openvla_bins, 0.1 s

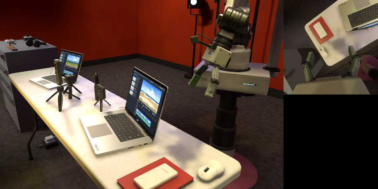R 197 -13 832, -40 90 19, -22 -30 93, 110. Base. Camera 555, 0 -94 -35

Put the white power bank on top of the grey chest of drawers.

121 142 119 126 116 129 215 128 128 128
